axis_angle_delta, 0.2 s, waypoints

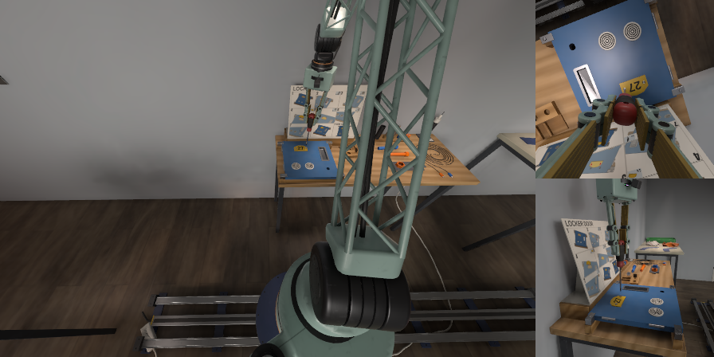R 675 -419 253, -2 1 -100, 82 57 -2, 31. Base. Camera 48 174 774, 56 -30 -77, -47 -88 0

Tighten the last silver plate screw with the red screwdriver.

position: -0.1 -0.3 -1.1; rotation: 0.00 0.00 1.00 8.0; gripper: 2.2
base: 0.0 0.0 0.0
